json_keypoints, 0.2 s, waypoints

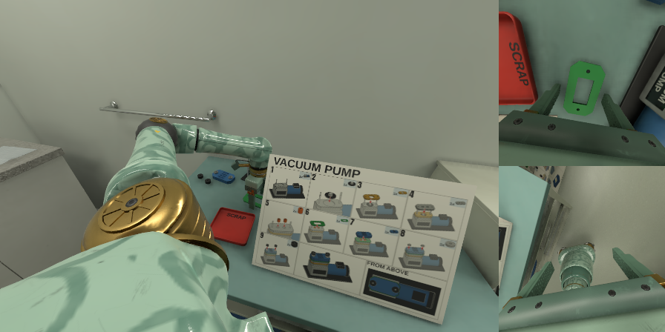R 448 -157 1024, 0 0 -100, 0 -100 0, 110. L 350 549 864, 0 1 -100, 80 60 1, 78. Base. Head 67 33. Camera 118 82 1351, 33 77 -55, 92 -39 0
{"right": {"points": [448.2, -157.2, 1143.9, 448.0, -92.3, 1023.9, 448.0, -222.3, 1023.9]}, "left": {"points": [350.3, 547.8, 984.2, 388.9, 578.8, 864.5, 311.1, 519.7, 864.0]}, "base": [0.0, 0.0, 0.000], "head": [1.169, 0.580]}

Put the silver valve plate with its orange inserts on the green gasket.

{"right": {"points": [448.0, -157.3, 1143.9, 447.8, -92.3, 1023.9, 447.8, -222.3, 1024.0]}, "left": {"points": [351.1, 548.7, 1001.9, 389.8, 579.8, 882.3, 312.0, 520.7, 881.6]}}
